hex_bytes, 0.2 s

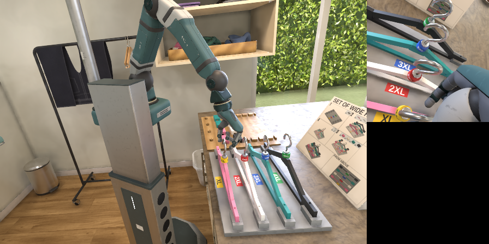R 119 393 683, -38 92 12, 82 40 -41, 17, tips 21 28 124, 13 76 126, 7 44 74. Base. Camera 603, -4 39 92, 99 10 0

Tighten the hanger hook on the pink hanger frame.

7E977B6C98037E57D2D5F7F38037F882D79C805800800800800800800
